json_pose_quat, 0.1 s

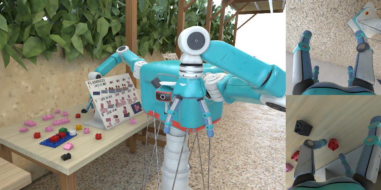R 257 -534 42, 0 0 -100, -50 87 0, 47, tips 0 -30 123, 96 0 108, 0 30 123, -96 0 108. L 403 432 274, 0 0 -100, 0 -100 0, 126, tips 0 73 123, 73 0 123, 0 -73 123, -73 0 123. Base. Camera 813 800 482, -56 -79 -24, -82 58 1
{"right": {"position": [0.257, -0.534, 0.042], "rotation": [0.001, 0.257, -0.966, 0.001], "gripper": 0.047, "thumb": [0.000, -0.030, 0.123], "index": [0.096, 0.000, 0.108], "middle": [0.000, 0.030, 0.123], "ring": [-0.096, 0.000, 0.108]}, "left": {"position": [0.403, 0.432, 0.274], "rotation": [0.000, -1.000, 0.001, 0.001], "gripper": 0.126, "thumb": [0.000, 0.073, 0.123], "index": [0.073, 0.000, 0.123], "middle": [0.000, -0.073, 0.123], "ring": [-0.073, 0.000, 0.123]}, "base": [0.000, 0.000, 0.000]}

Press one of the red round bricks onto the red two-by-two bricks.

{"right": {"position": [0.257, -0.534, 0.025], "gripper": 0.040, "thumb": [0.000, -0.027, 0.123], "index": [0.096, 0.000, 0.109], "middle": [0.000, 0.027, 0.123], "ring": [-0.096, 0.000, 0.109]}}
